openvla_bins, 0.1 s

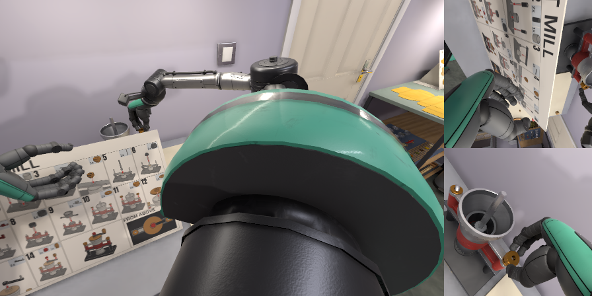R -290 -72 723, -8 78 63, -80 -42 42, 20, tips 15 26 124, 24 62 126, 6 61 125, -10 41 59, -21 40 53. L -312 22 404, 53 -36 77, 8 -88 -47, 30, tips 15 -24 124, 21 -69 126, 4 -69 125, -12 -70 122, -28 -72 109. Base. Head -73 38. Camera 565, 4 -78 -62

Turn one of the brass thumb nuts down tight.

128 128 128 128 128 128 15 128 124 129 129 131 129 127 129 128 128 127 129 128 127 129 128 128 128 128 128 128 79 128 128 128 128 128 128 128 128 128 128 128 128 128 128 128 128 128 128 128 128
